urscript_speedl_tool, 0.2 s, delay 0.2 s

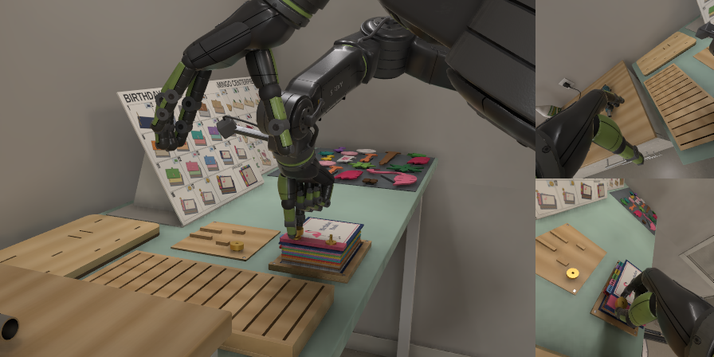R 52 285 874, 0 100 0, 39 0 92, 9, tips 15 29 125, 16 62 125, 7 44 63, -10 43 56, -22 42 51. L -38 92 557, 0 100 0, 96 0 -29, 96, tips 15 12 123, 21 -106 124, 4 -106 125, -13 -107 122, -28 -104 102. Base. Camera 331, 0 23 97, 100 -2 0

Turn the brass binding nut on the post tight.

speedl(in_tool([-0.002, -0.002, 0.001, 0.00, 0.00, 1.19]), a=5) # right
rq_move(255) # right
set_thumb([0.000, 0.000, 0.000]) # right
set_index([0.000, 0.000, 0.000]) # right
set_middle([0.000, 0.000, 0.000]) # right
set_ring([0.000, 0.000, 0.000]) # right
set_little([0.000, 0.000, 0.000]) # right
speedl(in_tool([0.000, 0.000, 0.000, 0.00, 0.00, 0.00]), a=5) # left
rq_move(0) # left
set_thumb([0.000, 0.000, 0.000]) # left
set_index([0.000, 0.000, 0.000]) # left
set_middle([0.000, 0.000, 0.000]) # left
set_ring([0.000, 0.000, 0.000]) # left
set_little([0.000, 0.000, 0.000]) # left
set_base([0.000, 0.000, 0.00])
